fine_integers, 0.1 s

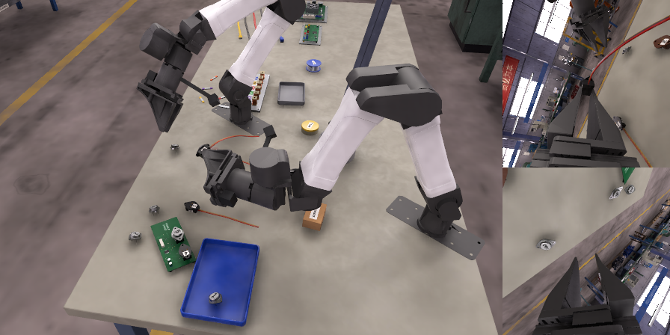R 313 -311 96, 70 5 -71, 60 49 63, 31. L 332 -122 128, 26 -96 -8, -26 1 -96, 16. Camera 728 402 676, -53 -52 -67, -70 72 -1
31280,-31121,9650,12063,21203,5543,3073,33205,-12240,12808,-5851,22295,-21296,1643

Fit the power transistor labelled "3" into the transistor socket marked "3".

28224,-32651,7261,12504,21474,4076,3077,33204,-12241,12807,-5845,22288,-21301,643
